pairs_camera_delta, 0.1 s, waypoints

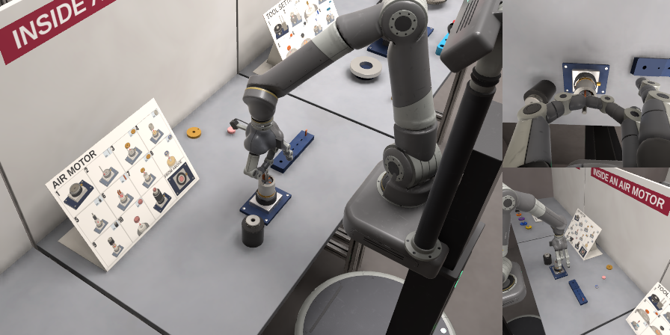R 34 9 1645, 2 72 69, 57 -58 58, 0, tips 0 -12 158, 30 95 176, 0 7 160, -30 98 175. Base. Camera 1311, 1 -70 -71

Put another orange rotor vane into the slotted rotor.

position x=+0 y=+9 z=+9 rotation rx=+0.3 ry=-0.2 rz=-0.3 grip=+1 thumb thumb_x=+0 thumb_y=+5 thumb_z=-3 index index_x=+0 index_y=+0 index_z=+0 middle middle_x=+0 middle_y=-7 middle_z=-4 ring ring_x=+0 ring_y=+0 ring_z=+0 | base forward=+0 left=+0 turn_left=+0.0
